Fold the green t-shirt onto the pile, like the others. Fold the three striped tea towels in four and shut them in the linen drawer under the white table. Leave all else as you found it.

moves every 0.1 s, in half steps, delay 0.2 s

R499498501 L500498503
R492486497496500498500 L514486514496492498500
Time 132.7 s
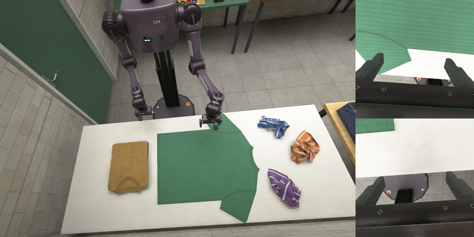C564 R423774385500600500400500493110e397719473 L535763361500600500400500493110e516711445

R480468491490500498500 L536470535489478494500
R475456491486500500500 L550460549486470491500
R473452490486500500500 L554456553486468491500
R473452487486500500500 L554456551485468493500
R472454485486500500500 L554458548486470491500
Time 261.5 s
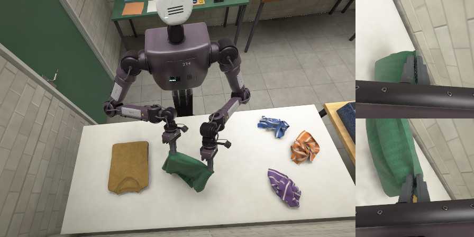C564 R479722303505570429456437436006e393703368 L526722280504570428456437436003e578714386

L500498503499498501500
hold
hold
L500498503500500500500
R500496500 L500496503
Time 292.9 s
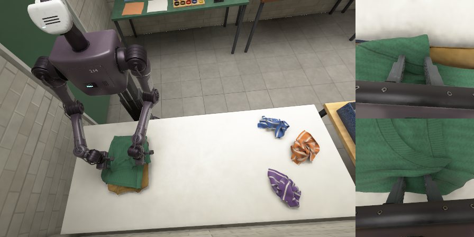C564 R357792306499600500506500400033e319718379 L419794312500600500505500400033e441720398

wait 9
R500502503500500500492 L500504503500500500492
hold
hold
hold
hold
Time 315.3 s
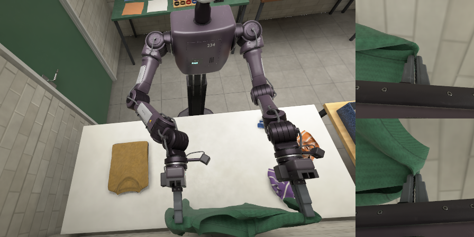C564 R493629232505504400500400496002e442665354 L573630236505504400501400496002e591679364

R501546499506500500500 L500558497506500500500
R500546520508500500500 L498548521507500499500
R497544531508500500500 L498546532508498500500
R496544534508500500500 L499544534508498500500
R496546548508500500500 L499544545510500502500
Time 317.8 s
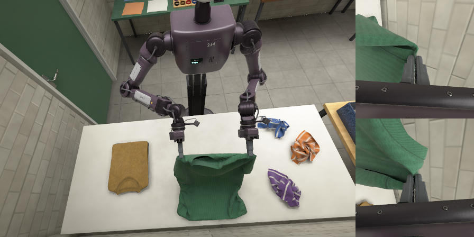C564 R490700294505549413503413451002e416693393 L571704295504550413502413450002e607712417

R499554559511500500500 L496552556511500500500
R499554559513500502500 L496552556511500500500
R499554559511500500500 L497552558511500500500
R499556559511500500500 L499552557511500500500e520486536
R499554559510500502500 L497550555510498502500e521484530
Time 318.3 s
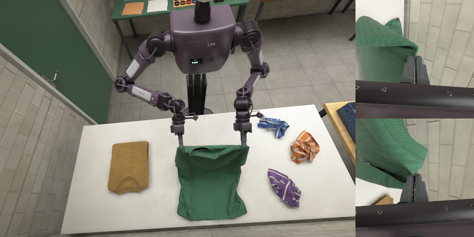C564 R489716309505559419503419441002e409689399 L570719311504559419503419441002e613710430

R500554561510500502500 L497552558511498500500e518486530
R499554559511500500500 L497552558511500500500e515486530
R500556561513500502500 L497552558511500500500e515486530
R499550559513500502500 L497548552511500500500e512486524
R498530538 L498528532
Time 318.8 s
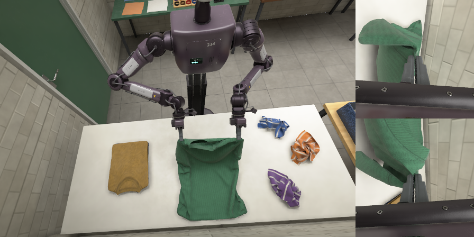C564 R489731325504567426503426433002e403681398 L569734326504567426503426433002e619706440

L500508511503500500500
L500500503
hold
hold
hold
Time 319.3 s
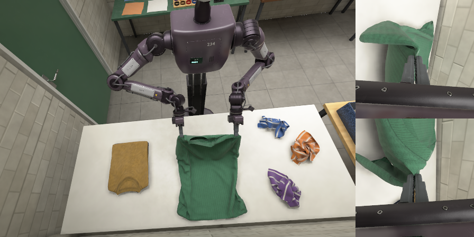C564 R488738333504571429503429429002e403679397 L569741333504571429504429429002e621703443

R501498507
hold
L500498503
hold
hold
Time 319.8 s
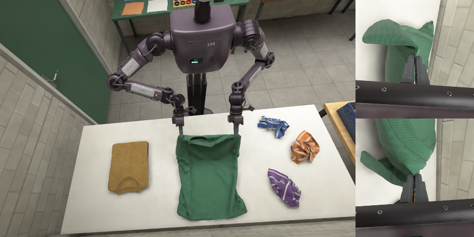C564 R488738333504571429503429429002e403679397 L569741333504571429504429429002e621703443

hold
hold
hold
hold
hold
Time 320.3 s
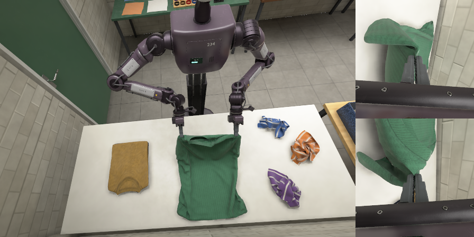C564 R488738333504571429503429429002e403679397 L569740333504571429504429429002e621703443

hold
hold
hold
hold
hold
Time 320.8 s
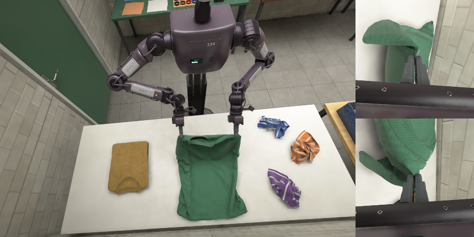C564 R488738333504571429503429429002e403679397 L569741333504571429504429429002e621703443

hold
hold
hold
hold
hold
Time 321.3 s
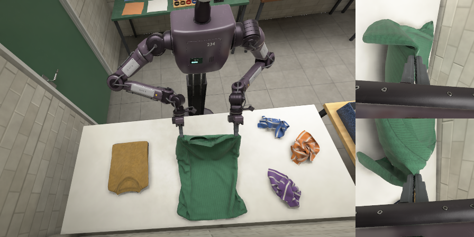C564 R488738333504571429503429429002e403679397 L569741333504571429504429429002e621703443

hold
hold
hold
hold
hold
hold
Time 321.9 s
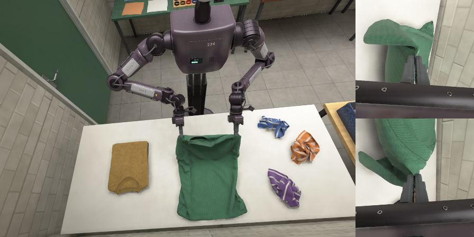C564 R488738333504571429503429429002e403679397 L569741333504571429504429429002e621703443

hold
hold
R501520527e509508489 L498518524
R500542550503500500500 L498540547503500500500
R496550556 L500548555
R496548556 L499546554
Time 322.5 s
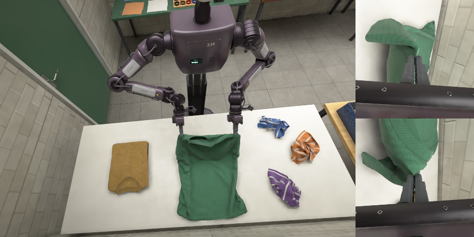C564 R488742337504571430503430429002e404680396 L569744337504571430503430429002e622703444

R497548555501502501500 L497546552503500500500
R496550554504502502500 L496546551
R496550554 L496548551503500500500
R497548555e518534522 L497548552503500500500e502492517
R499548554501500501500e512538538 L497546552503500500500e503492514
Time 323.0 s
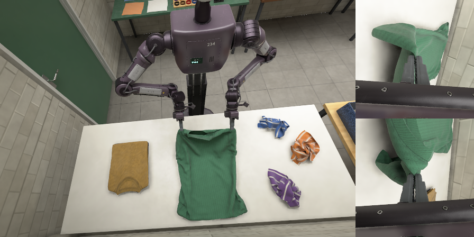C564 R487755351504573432504431427002e410687392 L568757351503572431504431428002e624699451

R499548554e506534552 L497546552503500500500e497494517
R497548555503500500500e504530557 L497546552e495496518
R496548554e503526558 L496546551
R497546552497500500500e509526561 L496546551497500500500
R497546552494500500500e514524564 L498544549494500500500
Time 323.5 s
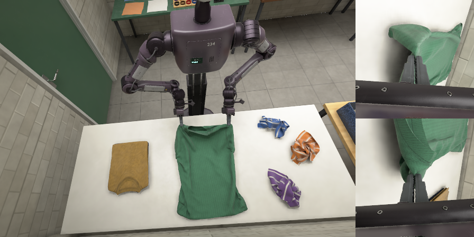C564 R487769366503574433504433426002e414696403 L567770365503574433504432426002e623697456

R497546552492500500500e516522565 L496544551493500498500
R497546552492500500500e518520565 L498544549492500500500
R497544552492500500500e520518564 L499544551492500500500
R497546552490500498500e523516564 L498542549492500500500
R496546551490500498500e527514566 L498542549492500500500
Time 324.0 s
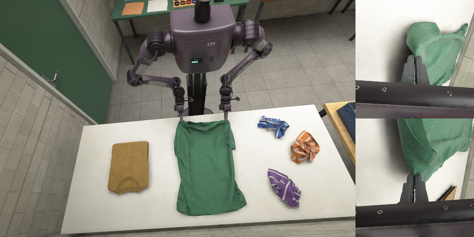C564 R486783380503569428504428431002e417703421 L567783378503569428503428431002e620697461

R498544549492500500500e531510564 L496542548492500500500
R499536545492500500500e531508556 L496536542490500498500
R499528540492500500500e531506550 L499528537489500500500
R496524537489500500500e533506546 L499524534489500500500
R496522534489500500500e533506540 L499522531490498498500
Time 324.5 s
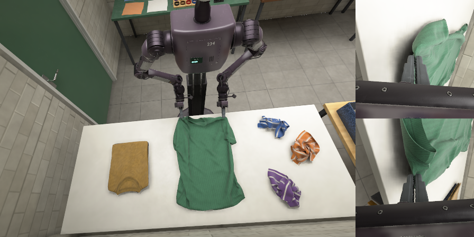C564 R486793392504563422503422437002e425706439 L566793390504563422503422437002e613699466

R500514520e521504524 L498514521
R500504506
L500500500500500500500
L500500497
hold
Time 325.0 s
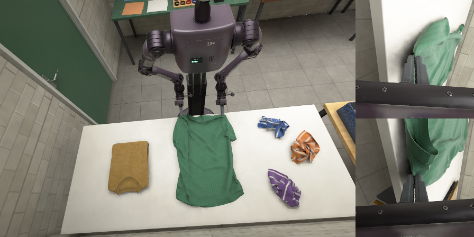C564 R485798399504557418503418443002e431707447 L566798397505558418503418442002e607701468

hold
R499500499 L500500497
R499500496
L500500497
hold
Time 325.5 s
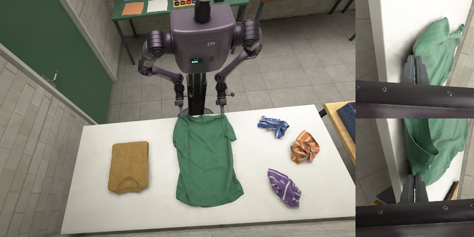C564 R485798399504557418503418443002e431707447 L566798396505557418503418443002e607701468

hold
R500500500
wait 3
R490502501494500500500e507498513 L507504502494502500500
R479506504490500498500e512496524 L513508505489502500500
R473506507487500498500e514496526 L514508506487500501500
R473506507489502500518e515496524 L513506507489500500518
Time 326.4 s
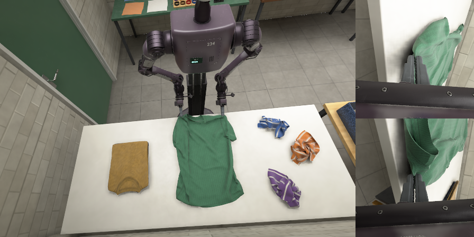C564 R484798398504556417503417444002e432707448 L566798396504556417502417444002e607701467

R484504504e510498516 L507502504
R496502501497500500500 L503500500
R499500499
hold
L500500500
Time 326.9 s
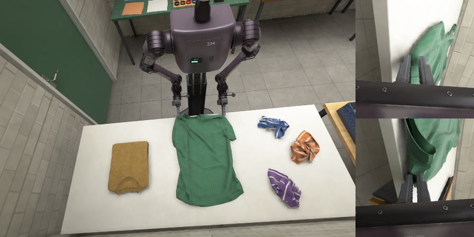C564 R479800400504549413502413451014e434706453 L569800397504550413502413450020e605702468

R500496503 L500498506
R499484528e497484525 L498484530
R498472549503502497503e492470547 L496470548501502499503
R495468530509510489500e479464539 L497466531507508490500
R493468496513516482506e466466522 L500468500512516480506
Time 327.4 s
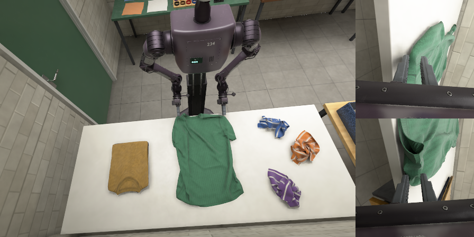C564 R479798402504549413502413451020e434705455 L569798400504550413502413450020e605701469

R493468476515518478500e460470508 L500468483516520476500
R495468472516520476509 L500468480519520476504
R496468473518520475500 L500468483517520478500
R496468479518520475504 L500468486516520476503
R495466477516520476500 L500468486516520476500
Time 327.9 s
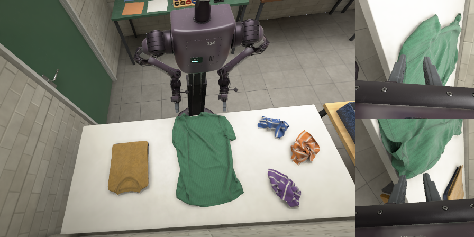C564 R478789403501559419480421442029e425696460 L569789402501560420480422441030e617694468

R496468479516520476503 L500468486516520476503
R496468479516520476500 L500468486516520476500
R496468476516520476500 L502466482516520476500
R498466466513520479500 L502466470513522479500
R501466458507522482500 L502468459507524482500
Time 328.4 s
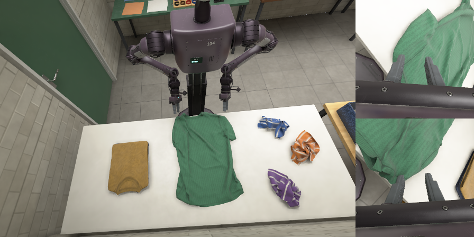C564 R477780397502571430452439437036e416689458 L569780398502572430452439437036e626689464

R501466452506524483500 L502468453506524483500
R502466451507526482500 L502466456507524482500
R504466452507526482500 L501466455507524482500
R502466453506524483500 L501466455506524483500
R501466452506524483500 L502466456506526483500e523490464
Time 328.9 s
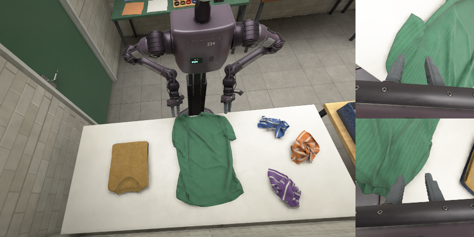C564 R477771385501577437428456446036e412688455 L569771388501578437428457446036e632686458

R501466452507526482500 L502466456507526482500e522492462
R502466453507526482500 L502466456507524482500
R502466453506524483500 L502466456506524483500
R501466455506524483500e506516483 L500466456506524483500
R501466455507524482500 L501466458506524483500
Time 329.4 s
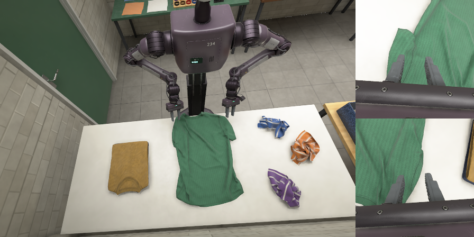C564 R477762373500581442412472461036e414691453 L570762376500581442412472461036e637684449

R502466453507524482500 L500466456507526485500
R504466455507524482500 L500466456509526483500e497506500
R504466455505524482500 L501464458507524482500e457548539
R501468460506524483500 L502468465506522483500e424576559
R499480479504514490500 L503480483504514490500e440556541
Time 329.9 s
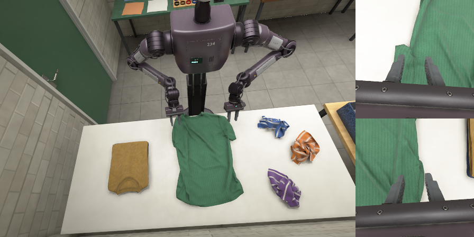C564 R478753360501585447402490482036e419697451 L570753363500585447402490483036e640683443

R499492496500504497500 L503494497e476522512
Le496506501
hold
R500506503501500499500 L498504504501500499500
R494530517508500500500 L505530520508500500500
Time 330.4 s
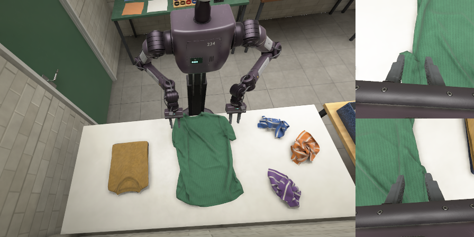C564 R479748352502587450400500496036e428702453 L571748357502587451400500495036e629694451

R487558532518500502500 L512558533517500500500
R484570538521500502500 L513570540521500502500
R485572539523500500500 L513572540521500502500
R484572538523500500500 L513572540523500500500
R484572538523500500500 L513572537523500500500
